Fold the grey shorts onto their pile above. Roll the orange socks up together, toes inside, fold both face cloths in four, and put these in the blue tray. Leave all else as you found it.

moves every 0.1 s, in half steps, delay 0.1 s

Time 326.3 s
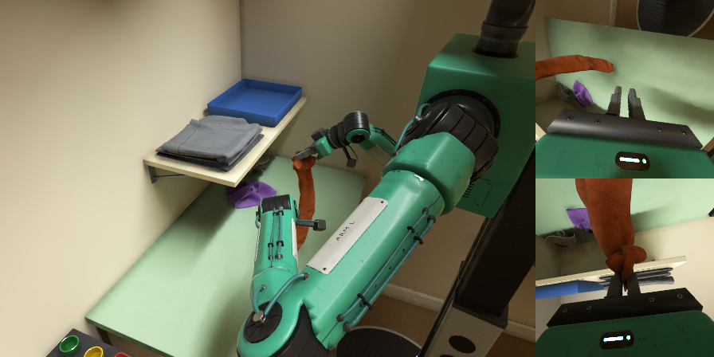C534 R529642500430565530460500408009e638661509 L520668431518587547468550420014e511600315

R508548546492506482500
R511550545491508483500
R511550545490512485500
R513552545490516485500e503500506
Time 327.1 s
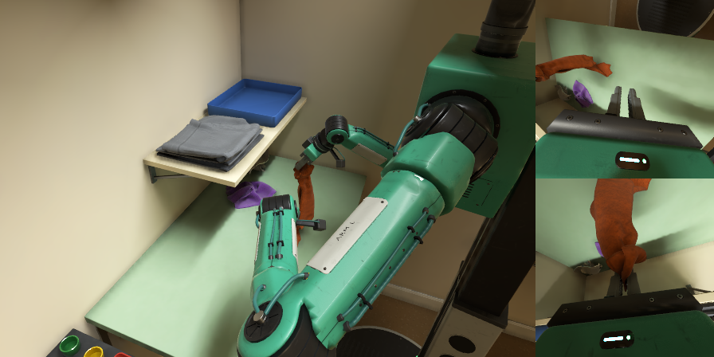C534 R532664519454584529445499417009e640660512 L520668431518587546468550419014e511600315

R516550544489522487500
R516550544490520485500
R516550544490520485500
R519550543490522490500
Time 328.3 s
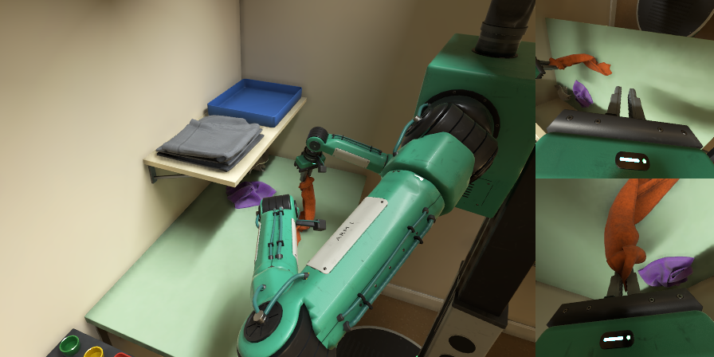C534 R543698546488597520412499453009e637660510 L520668431518587546468550419014e511600315

R522548542490524494500
R522548542491524495500
R522548542490522497500
R523548541489520498500
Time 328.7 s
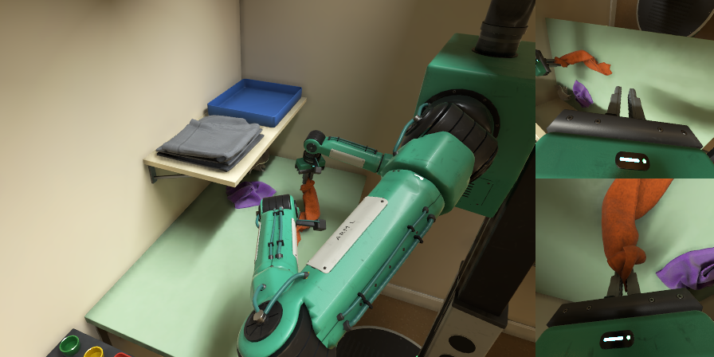C534 R547708555495599514405500468009e635660511 L520668431518587546468550419014e511600315

R522548542491520499500
R523548543492522498500
R522548542492522498500
R523548541491520499500
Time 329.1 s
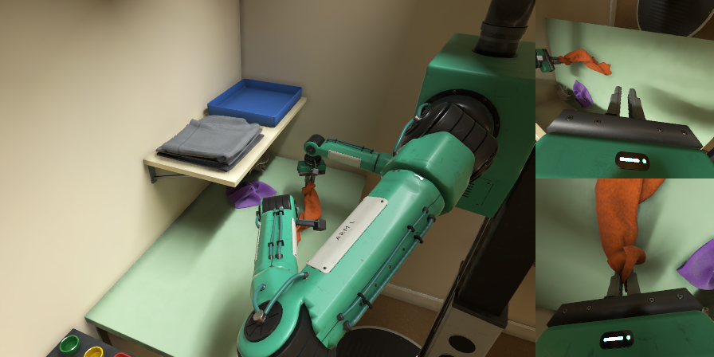C534 R551719564498600507401500483009e632659514 L521668431518587546468550419014e511600315

R521544540491520499500
R517534531494516499500
R511522520496512500500
R507510511
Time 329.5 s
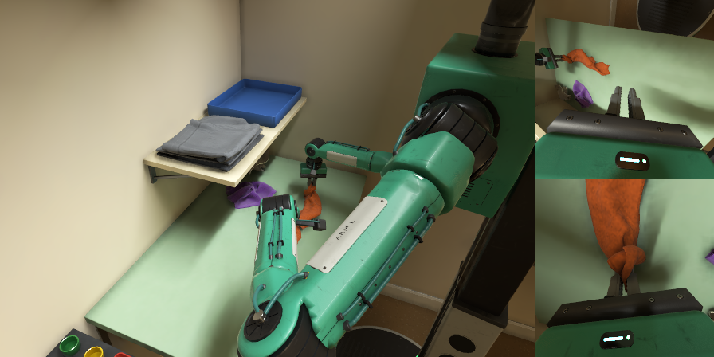C534 R555729572500600501400500497009e629657517 L520668431518587546468550419014e511600315

hold
hold
hold
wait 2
L507502516500500500537
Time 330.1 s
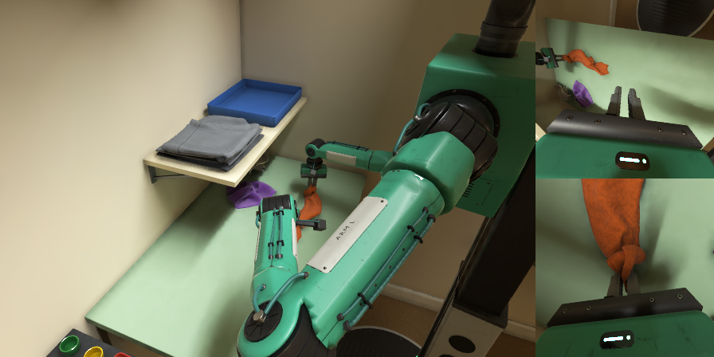C534 R556730574500600500400500499009e628657518 L521668431518587546468550419014e511600315

L512506535497500501500e485532535
L517512554495500501500e479550557
L518516568495500501500
L522522575496500502500
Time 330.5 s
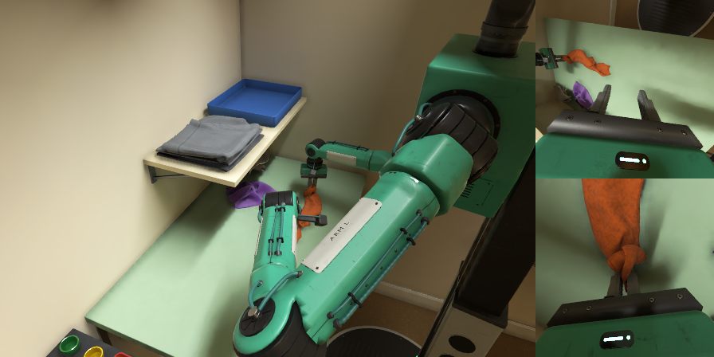C534 R556730574500600500400500499009e628657518 L522670437518588545468548419051e509606321

L523522573495500504500
L524524571494500503500
L522526570494500503500
L521528572495500501500
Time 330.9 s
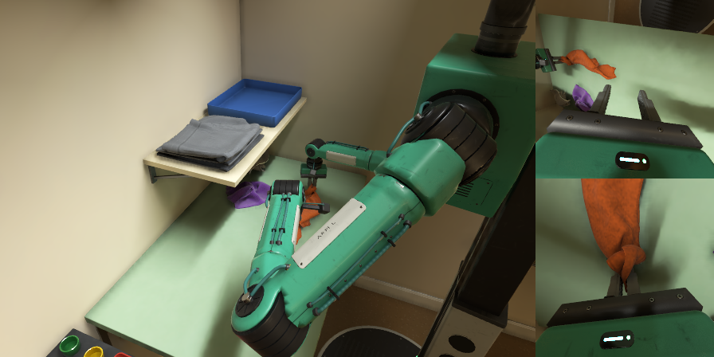C534 R556730574500600500400500499009e628657518 L526675453516590541467545417051e507620338

L519528571495500501500
L520530569495500504500e499536585
L521532568495500504500
L519534567494500503500
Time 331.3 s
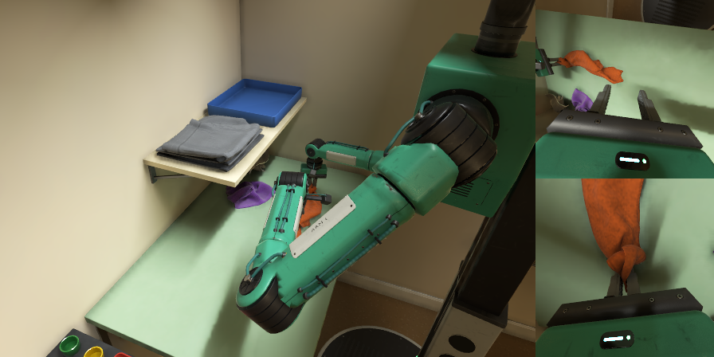C534 R556730574500600500400500499009e628657518 L530682469515591538466540415051e507629356

L519534567495500501500
L519536567496500502500
L518538566495500504500
L518538566494500503500
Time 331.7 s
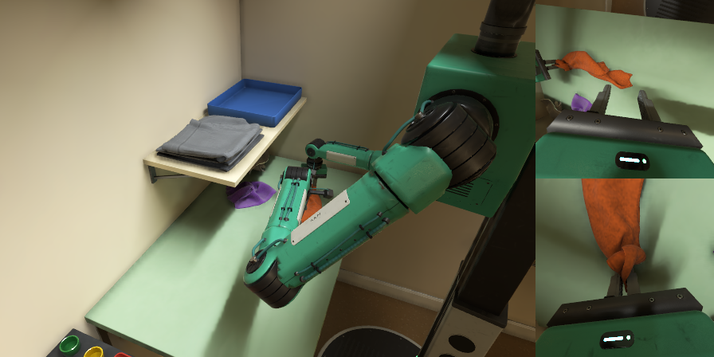C534 R556730574500600500400500499009e628657518 L534690483514593534466536413051e509636373

L519538564494500503500e518512584
L518540561493500505500
L516544560493500505500
L515548557492500502500
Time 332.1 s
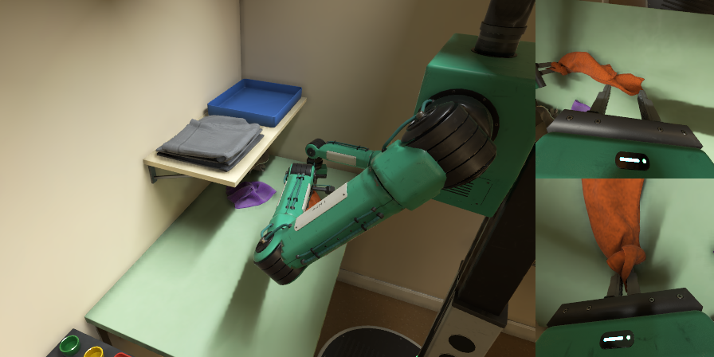C534 R556730574500600500400500499009e628657518 L538699498511595528465531412051e514639391

L515548557492500502500
L515548555493500505500
L514548552493500505500
L512538539
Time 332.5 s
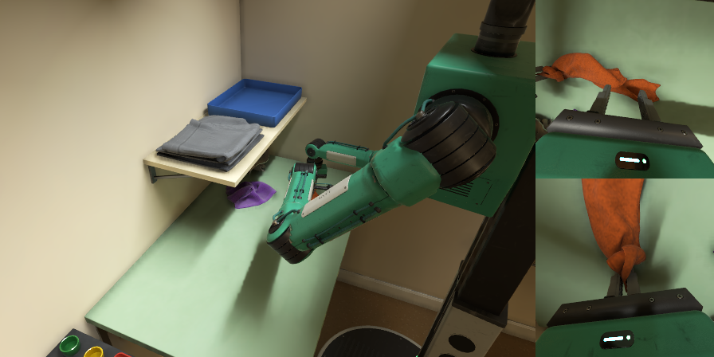C534 R556730574500600500400500499009e628657518 L541709510509597522464524410051e521641407

L508524526497500501500
L504512509499500502500
L500502500
hold
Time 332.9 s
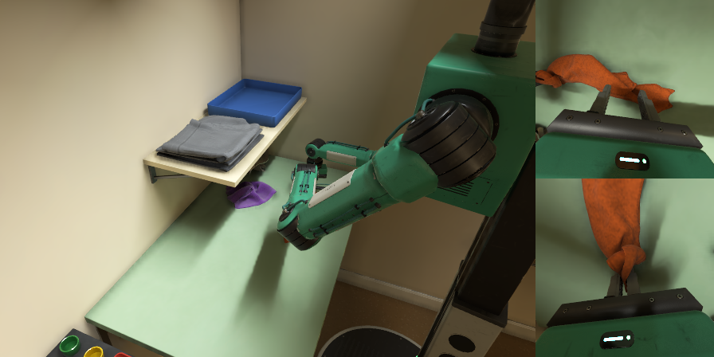C534 R556730574500600500400500499009e628657518 L543716517508598519464521409051e527641416

hold
hold
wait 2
L500498496
hold
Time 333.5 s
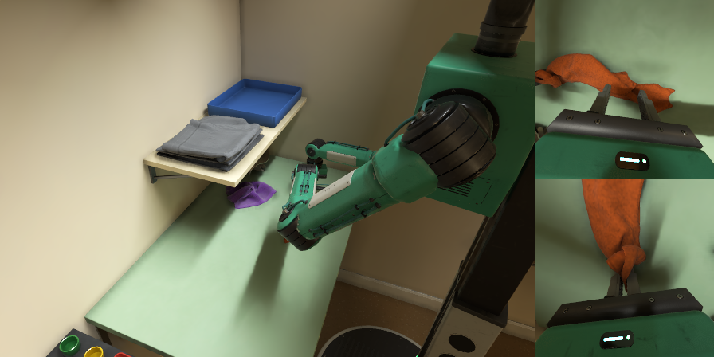C534 R556730574500600500400500499009e628657518 L543716517508598519464521409051e527641416

hold
hold
L501502498497500501506
L504508498494500503500
L507516500491500504500e511492529
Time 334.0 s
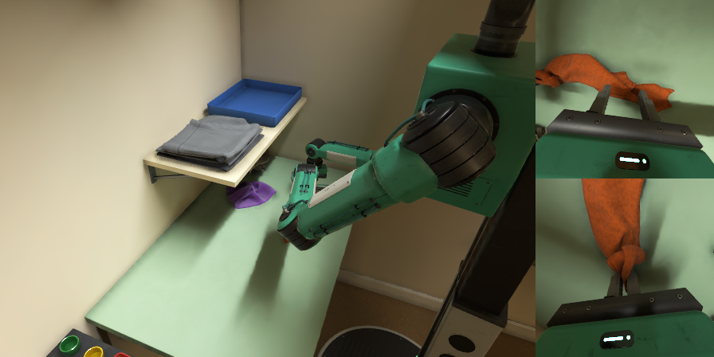C534 R556730574500600500400500499009e628657518 L543716517507598518463519409057e527641416

L507522500488500505500e516490537
L507526500485500505500e523492541
L507528500484500507500e528494544
L504530500484500507500e530492545
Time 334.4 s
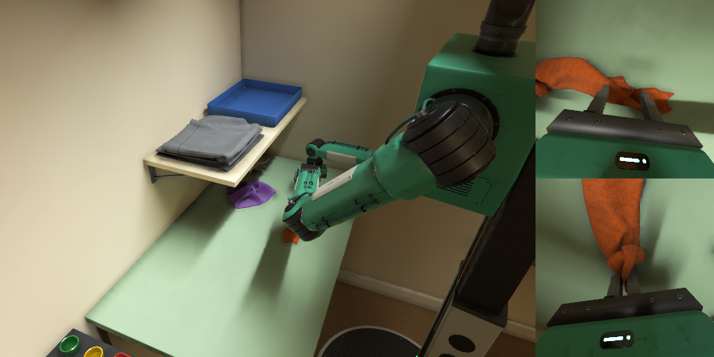C534 R556730574500600500400500499009e628657518 L544722517504600508463509408057e530640423

L503530499487500506500e532492544
L503534499491500504500
L503536499
L503530499
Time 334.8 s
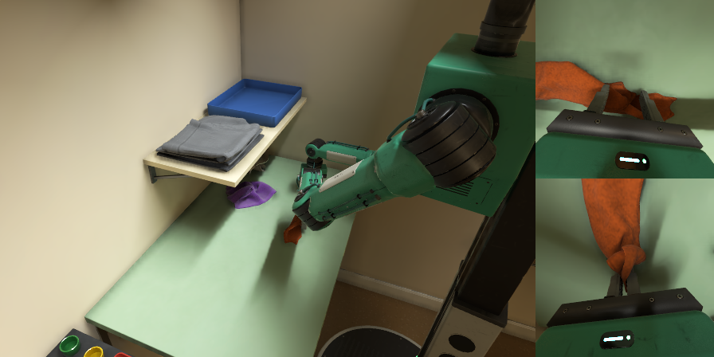C534 R556730574500600500400500499009e628657518 L545729518500600499463499407057e537639431

L501520498
hold
hold
hold
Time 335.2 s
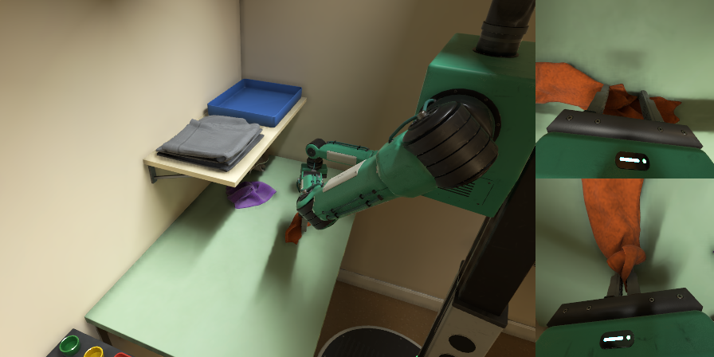C534 R556730574500600500400500499009e628657518 L545732518500600501463501407056e540639433

hold
hold
L500510493497498501497
hold
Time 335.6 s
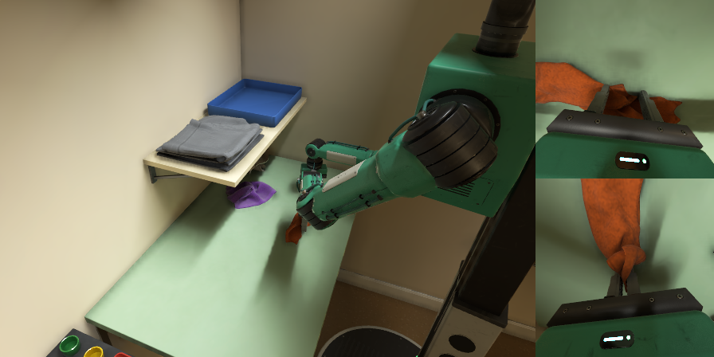C534 R556730574500600500400500499009e628657518 L545732518500600502463501407054e540639433

L498510492497500501497
hold
L499510490496500500497
hold
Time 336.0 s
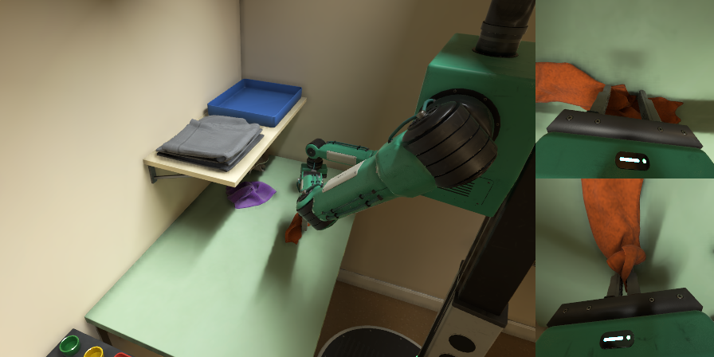C534 R556730574500600500400500499009e628657518 L545732519500600502463502407048e539639432

L499510490495500501497
hold
L497510489496500500497
hold
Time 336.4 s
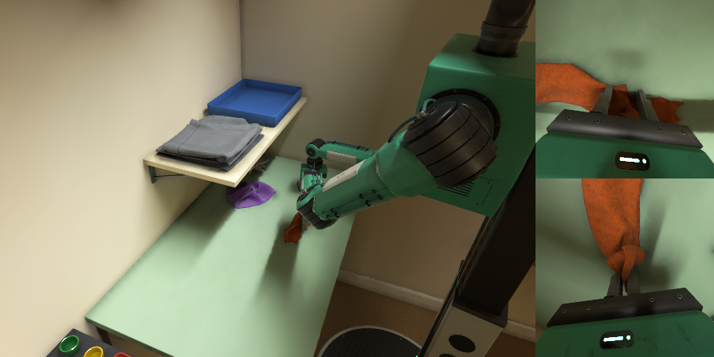C534 R556730574500600500400500499009e628657518 L545732519500600502463502407042e540639433

L498510487497498501497
hold
L497510489495500501497
hold
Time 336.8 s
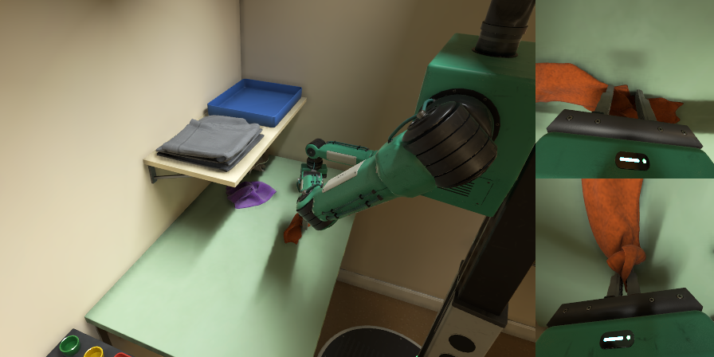C534 R556730574500600500400500499009e628657518 L545732519500600502463502407038e539639432

L497510489496500500497
hold
L498512487497498501497
hold
